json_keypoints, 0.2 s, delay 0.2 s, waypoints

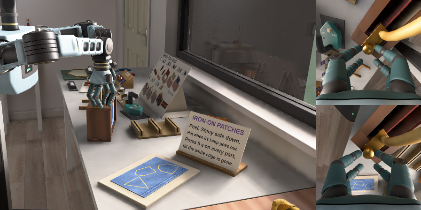R 423 -126 165, 0 0 -100, 68 73 0, 27, tips 19 -22 131, 19 21 131, -19 20 131, -19 -20 131. L 399 116 165, 0 0 -100, -76 -65 0, 26, tips 19 21 131, 19 -21 131, -19 -21 131, -19 21 131. Base. Camera 598 -1445 603, 3 95 -32, 100 -2 3
{"right": {"points": [423.0, -125.9, 285.4, 406.7, -143.1, 165.5, 438.5, -108.8, 165.3], "thumb": [18.6, -21.7, 131.1], "index": [18.6, 21.3, 131.1], "middle": [-18.6, 20.4, 131.0], "ring": [-18.6, -20.4, 131.0]}, "left": {"points": [399.3, 115.8, 285.2, 381.8, 101.2, 165.1, 417.2, 131.1, 165.3], "thumb": [19.1, 21.3, 130.7], "index": [18.6, -21.2, 131.1], "middle": [-18.6, -20.8, 130.7], "ring": [-18.6, 20.7, 130.6]}, "base": [0.0, 0.0, 0.000]}

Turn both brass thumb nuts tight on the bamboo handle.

{"right": {"points": [422.7, -126.4, 285.5, 415.1, -134.7, 165.5, 430.9, -117.1, 165.6], "thumb": [18.6, -6.4, 126.0], "index": [18.6, -1.4, 122.7], "middle": [-18.6, -0.8, 122.9], "ring": [-18.6, 0.8, 122.9]}, "left": {"points": [399.4, 115.4, 285.6, 390.6, 108.0, 165.6, 408.3, 123.6, 165.7], "thumb": [18.4, 7.4, 126.8], "index": [18.6, -0.6, 124.3], "middle": [-18.6, -1.4, 124.3], "ring": [-18.6, 1.6, 124.2]}, "base": [-0.8, 0.4, 0.000]}
